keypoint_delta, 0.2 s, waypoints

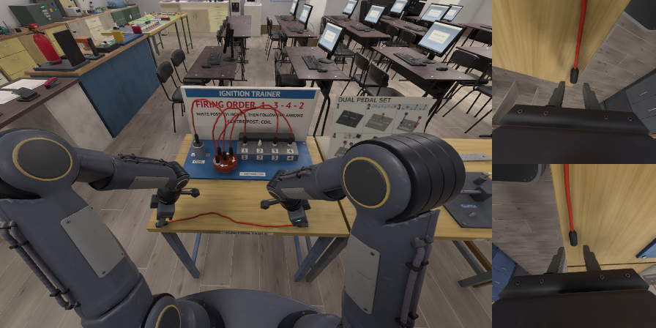R 203 612 336, 45 89 3, -5 -1 100, 35. L -308 617 341, -43 89 -11, 27 1 -96, 34. Base. Head 5 45. Camera 1469, 0 71 71, 100 0 0

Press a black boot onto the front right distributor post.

R498508500505497500504498500 L502507502495496496496497497 B500500500
